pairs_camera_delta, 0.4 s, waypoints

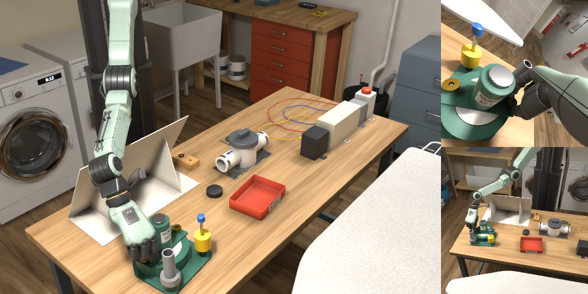R -209 295 1228, -1 83 55, 63 44 -65, 3, tips 7 41 149, 33 73 151, 9 53 84, -14 50 76. Base. Camera 1819, -1 -85 -53

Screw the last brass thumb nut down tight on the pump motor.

position x=-1 y=+0 z=+0 rotation rx=+0.0 ry=+0.0 rz=+0.1 grip=-3 thumb thumb_x=+15 thumb_y=+4 thumb_z=-2 index index_x=-10 index_y=-6 index_z=-3 middle middle_x=+0 middle_y=+0 middle_z=+0 ring ring_x=+0 ring_y=+0 ring_z=+0 | base forward=+0 left=+0 turn_left=+0.0
